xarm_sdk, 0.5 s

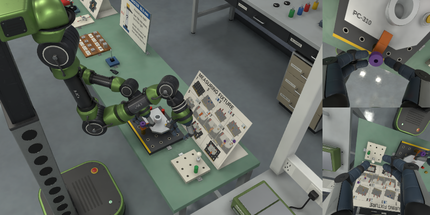R 423 -464 318, 0 0 -100, -36 93 0, 28, tips 0 -23 146, 12 22 146, -12 22 147. L 397 -161 86, 0 0 -100, 42 -91 0, 32, tips 0 25 130, 12 -24 131, -12 -24 131. Base. Camera -77 -1159 1367, 35 60 -72, 86 -50 0
right.set_servo_cartesian([422.7, -463.7, 318.1, 179.9, 0.2, -158.9])
right.set_gripper_position(189)
right.move_thumb(0.0, -23.1, 145.9)
right.move_index(11.5, 21.9, 146.5)
right.move_middle(-11.5, 22.2, 146.9)
left.set_servo_cartesian([397.0, -161.2, 86.3, -179.9, 0.0, 24.8])
left.set_gripper_position(213)
left.move_thumb(0.0, 24.9, 129.7)
left.move_index(11.5, -23.8, 130.9)
left.move_middle(-11.5, -23.7, 130.9)
base.move(0.0, 0.0, 0.0)

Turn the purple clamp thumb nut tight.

right.move_index(11.5, 22.0, 146.4)
right.move_middle(-11.5, 22.4, 146.8)
left.set_servo_cartesian([397.2, -161.6, 86.4, -179.9, -0.1, 19.8])
left.set_gripper_position(137)
left.move_thumb(0.0, 19.0, 129.7)
left.move_index(11.5, -17.9, 130.9)
left.move_middle(-11.5, -17.8, 130.9)
base.move(0.0, 0.1, 0.0)
